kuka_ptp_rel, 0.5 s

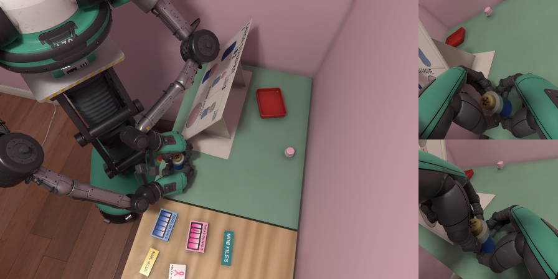R joints 71 6 -137 55 -152 -40 -72, 373 103 19, -62 51 -60, 63 77 0, 31, tips 15 23 124, 25 69 126, 7 69 125, -10 43 56, -22 41 51. L joints 47 25 -84 100 28 -115 147, 366 109 56, 0 -1 -100, -26 -97 1, 37, tips 15 -19 124, 24 -71 125, 6 -71 125, -10 -43 56, -22 -42 51. Torso joints 358. Base. Camera 724 -54 939, -35 29 -89, 62 79 2

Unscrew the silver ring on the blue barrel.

R: PTP_REL {A1 -0.18, A2 -0.14, A3 -0.04, A4 -0.36, A5 -0.01, A6 -0.16, A7 0.06}
R: GRIP(16.0)
R: SET_thumb({thumb_x -0.4, thumb_y -1.1, thumb_z 0.2})
L: PTP_REL {A1 6.75, A2 9.68, A3 -11.52, A4 12.49, A5 -8.04, A6 15.32, A7 -21.11}
L: GRIP(47.9)
L: SET_thumb({thumb_x -0.8, thumb_y 7.3, thumb_z 0.6})
L: SET_index({index_x 0.5, index_y -7.8, index_z 0.5})
L: SET_middle({middle_x -0.5, middle_y -7.6, middle_z 0.7})
L: SET_ring({ring_x 0.2, ring_y 0.6, ring_z 1.3})
